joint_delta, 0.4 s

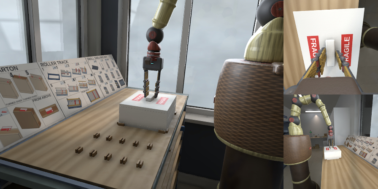R joints -8 17 48 94 0 20 89, 496 68 144, -1 0 -100, -99 -17 1, 34. Torso joints 418. Base. Camera 102 972 395, 43 -87 -26, -89 -46 6

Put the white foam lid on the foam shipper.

R501453483530501529498526 B500500500
